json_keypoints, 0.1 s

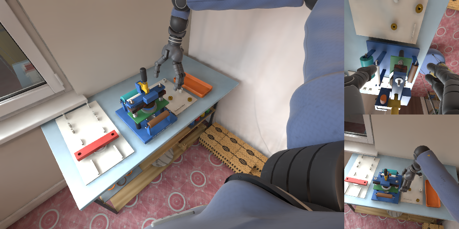R 721 -299 233, -10 29 -95, -92 -39 -2, 123, tips 0 -74 176, 15 72 178, -15 72 178. Base. Camera 126 -41 715, 59 -28 -76, -44 -90 0
{"arm": {"points": [733.9, -333.8, 347.3, 787.2, -270.6, 234.7, 655.4, -326.7, 231.9], "thumb": [0.0, -73.5, 176.4], "index": [15.2, 72.3, 178.0], "middle": [-15.2, 72.2, 177.9]}, "base": [0.0, 0.0, 0.000]}

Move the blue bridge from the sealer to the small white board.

{"arm": {"points": [727.2, -297.8, 371.8, 779.8, -229.3, 262.0, 645.4, -278.7, 260.2], "thumb": [0.0, -73.0, 176.4], "index": [15.2, 72.9, 177.9], "middle": [-15.2, 72.8, 177.3]}, "base": [0.1, 0.0, 0.000]}
